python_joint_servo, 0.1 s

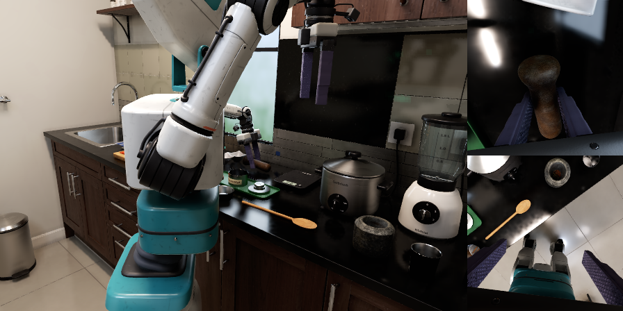R joints 154 -5 -119 59 -21 103 -126, 372 30 432, 0 0 -100, 0 -100 0, 128. L joints 63 97 -81 64 -62 69 95, 330 694 29, 25 -15 -95, 70 71 7, 39. Torso joints 390. Base. Camera 125 -754 511, 6 96 -29, 100 -6 2
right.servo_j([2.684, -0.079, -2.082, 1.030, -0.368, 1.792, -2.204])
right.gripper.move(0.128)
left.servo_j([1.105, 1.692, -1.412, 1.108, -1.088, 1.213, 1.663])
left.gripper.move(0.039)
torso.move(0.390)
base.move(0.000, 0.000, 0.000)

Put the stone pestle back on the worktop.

right.servo_j([2.682, -0.081, -2.082, 1.028, -0.368, 1.793, -2.204])
left.servo_j([1.086, 1.676, -1.436, 1.090, -1.060, 1.182, 1.641])
left.gripper.move(0.051)
